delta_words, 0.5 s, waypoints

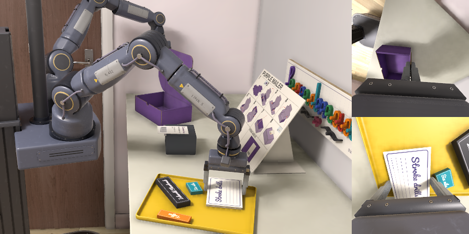R 177 644 1127, 1 100 7, -99 0 13, 105. L -52 480 1975, 13 97 -22, 83 1 55, 2. Base. Camera 1518, 1 35 94, 100 -4 0

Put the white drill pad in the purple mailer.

R left 11 up 80 away 44 tipaway 0 close 3 L right 0 tipaway 0 open 1 B500500500
